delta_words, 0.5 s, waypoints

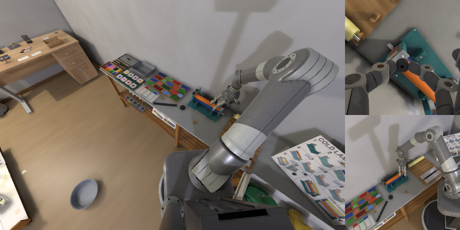R 414 733 562, 0 100 0, -99 0 -11, 20, tips 0 -23 175, 30 95 176, 0 20 177, -30 99 175. Base. Camera 897, 0 84 54, 100 0 0

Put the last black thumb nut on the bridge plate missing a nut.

R down 4 tipaway 0 close 15t500510497i500500500m500484494r500500500 B500500500
